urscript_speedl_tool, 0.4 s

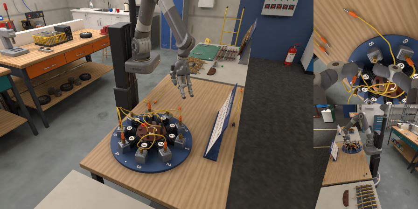R 126 551 1026, -9 99 7, 43 11 -90, 24, tips 0 -25 158, 30 116 165, 0 23 160, -30 123 158. Base. Camera 1644, 0 56 83, 100 0 0

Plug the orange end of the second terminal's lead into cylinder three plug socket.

speedl(in_tool([0.126, -0.078, 0.218, -0.24, -0.02, -1.41]), a=5)
rq_move(214)
set_thumb([0.000, 0.000, 0.000])
set_index([0.000, 0.000, 0.000])
set_middle([0.000, 0.000, 0.000])
set_ring([0.000, 0.002, -0.003])
set_base([0.000, 0.000, 0.000])
